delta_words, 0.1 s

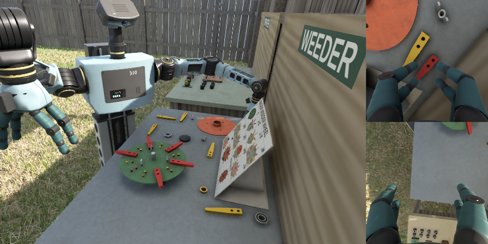R -300 260 393, 0 100 0, 100 0 -8, 112, tips 19 -66 131, 19 66 131, -19 66 131, -19 -66 131. L 401 552 1052, 1 100 -1, 95 -1 31, 34, tips 18 25 131, 19 -25 131, -19 -25 131, -19 25 132. Base. Camera 619, 1 46 89, 100 -3 0

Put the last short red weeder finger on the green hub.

R right 0 tipaway 0r500500500 L right 2 down 10 near 3 cw 19i500500500m500500500r500500500 B500500500
